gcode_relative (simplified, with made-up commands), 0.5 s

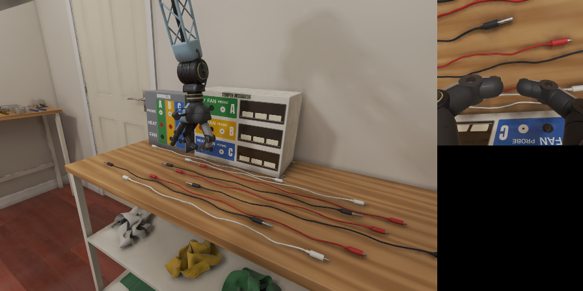R 649 130 938, -2 -10 -99, 21 97 -10, 15, tips 0 -21 158, 30 125 157, 0 18 160, -30 125 157. Camera 39 -326 1222, 81 49 -33, 53 -85 3

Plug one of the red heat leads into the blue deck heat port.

G91 G1 X25.5 Y9.6 Z-12.6 A1.5 B-1.5 C32.8 S15.2
